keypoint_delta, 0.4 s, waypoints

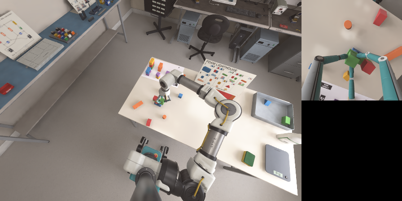R 99 864 395, 0 100 0, -90 0 44, 34, tips 0 -21 199, 21 12 200, -23 12 199. Camera 990, 0 91 42, 100 0 0

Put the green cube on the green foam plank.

R501512499486499507513499494t500505499i490497498m510497498
